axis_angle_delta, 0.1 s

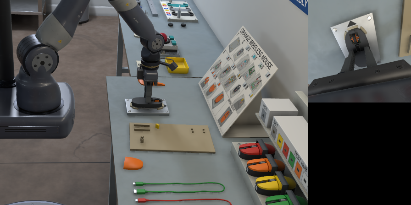R 444 124 849, 0 0 -100, -2 -100 0, 28. Base. Camera 176 -1511 1697, 16 87 -46, 99 -14 8

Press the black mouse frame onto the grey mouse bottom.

position: -0.1 -0.1 0.9; rotation: -0.05 0.04 -1.00 1.0; gripper: 1.6
base: 0.0 0.0 0.0
